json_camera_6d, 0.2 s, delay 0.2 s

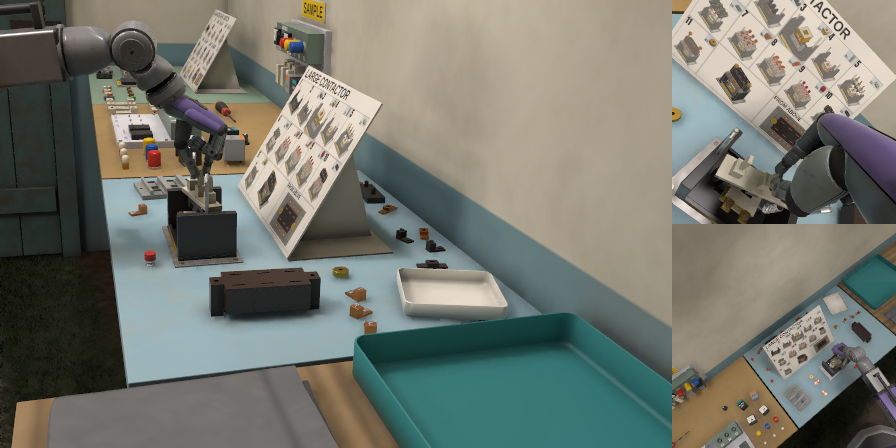R -226 -90 1247, -8 95 31, 93 -4 36, 0, tips 14 38 122, 17 56 121, 7 32 70, -8 28 64, -17 31 56. Base. Camera 479, 5 -94 -34
{"arm": {"position": [-0.226, -0.090, 1.247], "rotation": [-0.351, -0.321, 0.879, 0.933, -0.038, 0.359], "gripper": 0.000, "thumb": [0.014, 0.038, 0.122], "index": [0.017, 0.056, 0.121], "middle": [0.007, 0.032, 0.070], "ring": [-0.008, 0.028, 0.064], "little": [-0.017, 0.031, 0.056]}, "base": [0.000, 0.000, 0.000]}

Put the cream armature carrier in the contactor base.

{"arm": {"position": [-0.229, -0.089, 1.249], "rotation": [-0.351, -0.321, 0.879, 0.933, -0.038, 0.359], "gripper": 0.000, "thumb": [0.020, 0.063, 0.109], "index": [0.020, 0.036, 0.113], "middle": [0.007, 0.032, 0.070], "ring": [-0.008, 0.028, 0.063], "little": [-0.016, 0.031, 0.057]}, "base": [0.000, 0.000, 0.000]}
